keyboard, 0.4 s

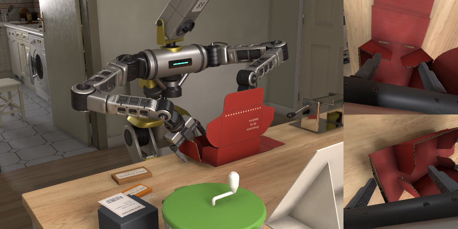R 69 567 1445, 51 79 33, 66 -61 44, 110. L 275 544 1551, 1 100 -3, 51 -3 -86, 80. Base. Camera 1397, -1 29 96, 100 3 0

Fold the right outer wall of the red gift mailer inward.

R> d16 r38 w11 i8 l13
